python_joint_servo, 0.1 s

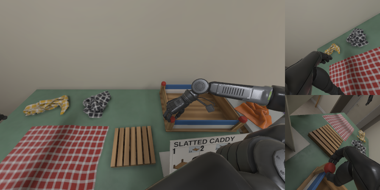R joints 100 92 -118 120 115 -54 -67, 283 -320 126, 1 0 -100, 17 99 1, 27, tips 15 25 124, 24 67 125, 7 68 125, -10 43 56, -22 42 51. L joints 75 82 -54 123 81 -76 31, 399 338 314, 1 0 -100, -98 17 -1, 96, tips 15 12 123, 21 -106 124, 4 -106 125, -13 -107 122, -28 -104 102. Torso joints 392. Base. Head -25 45. Camera 63 -34 627, 64 -30 -71, -42 -91 0
right.servo_j([1.747, 1.612, -2.066, 2.098, 2.015, -0.946, -1.170])
right.gripper.move(0.027)
right.move_thumb(0.015, 0.025, 0.124)
right.move_index(0.024, 0.067, 0.125)
right.move_middle(0.007, 0.068, 0.125)
right.move_ring(-0.010, 0.043, 0.056)
right.move_little(-0.022, 0.042, 0.051)
left.servo_j([1.307, 1.433, -0.945, 2.143, 1.409, -1.334, 0.535])
left.gripper.move(0.096)
left.move_thumb(0.015, 0.012, 0.123)
left.move_index(0.021, -0.106, 0.124)
left.move_middle(0.004, -0.106, 0.125)
left.move_ring(-0.013, -0.107, 0.122)
left.move_little(-0.028, -0.104, 0.102)
torso.move(0.392)
base.move(0.000, 0.000, 0.000)
head.move(-0.438, 0.784)

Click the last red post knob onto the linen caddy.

right.servo_j([1.744, 1.610, -2.068, 2.095, 2.015, -0.941, -1.174])
right.gripper.move(0.012)
right.move_thumb(0.018, 0.058, 0.111)
right.move_index(0.021, 0.049, 0.119)
right.move_middle(0.006, 0.052, 0.118)
right.move_little(-0.021, 0.042, 0.051)
left.servo_j([1.307, 1.432, -0.945, 2.142, 1.408, -1.335, 0.535])
